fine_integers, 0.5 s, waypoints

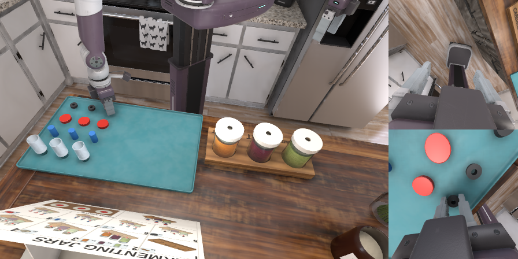R 21 -547 24, 1 0 -100, -99 11 -1, 25. L 384 151 300, 0 0 -100, 0 -100 0, 94. Base. Camera 664 -715 641, -46 45 -76, 63 77 8
2103,-54727,2431,-20920,23409,-115,2472,38396,15136,29996,-31396,1,20,9400,0,0,0

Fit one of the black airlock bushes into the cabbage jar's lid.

4141,-53264,5328,-21727,22657,-112,1570,38368,15133,30007,-31405,1,15,9400,-7,-6,1
